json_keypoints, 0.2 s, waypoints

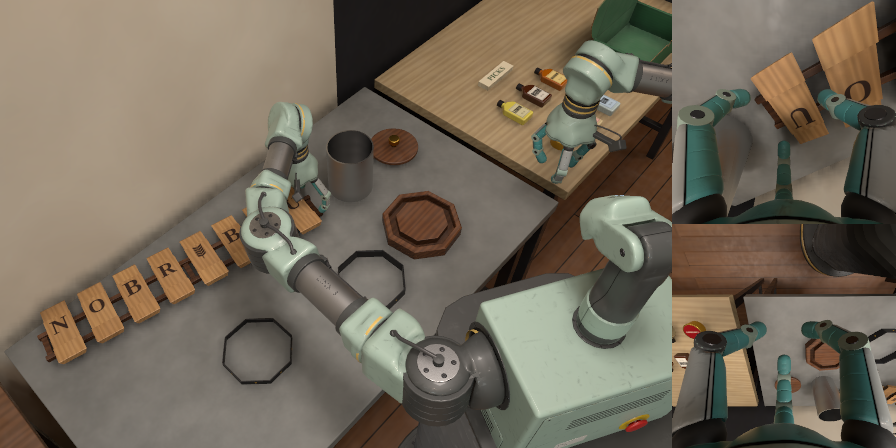R 427 -203 222, 0 0 -100, 1 100 0, 46, tips 0 -31 146, 27 16 147, -27 16 147. L 628 283 58, -2 -2 -100, -30 95 -1, 85, tips 0 51 146, 44 -25 147, -44 -25 147. Base. Camera -250 421 1131, 59 -14 -80, -28 -96 -3
{"right": {"points": [426.7, -203.1, 341.9, 426.5, -236.2, 221.9, 427.0, -169.7, 222.0], "thumb": [0.0, -31.3, 146.5], "index": [26.9, 15.7, 146.7], "middle": [-26.9, 15.8, 146.7]}, "left": {"points": [630.5, 285.2, 177.8, 612.5, 332.7, 57.1, 644.0, 232.6, 58.6], "thumb": [0.0, 50.5, 146.3], "index": [43.7, -25.1, 146.7], "middle": [-43.7, -25.2, 146.7]}, "base": [0.0, 0.0, 0.000]}

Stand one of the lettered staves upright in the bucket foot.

{"right": {"points": [426.6, -203.1, 341.9, 426.5, -236.4, 221.9, 426.9, -169.4, 222.0], "thumb": [0.0, -31.4, 146.4], "index": [27.7, 16.3, 146.9], "middle": [-27.7, 15.3, 146.9]}, "left": {"points": [631.4, 284.4, 164.1, 612.4, 332.8, 43.8, 644.8, 232.7, 44.4], "thumb": [0.0, 50.7, 146.3], "index": [44.0, -25.6, 146.7], "middle": [-44.0, -25.4, 146.7]}, "base": [0.1, 0.0, 0.000]}
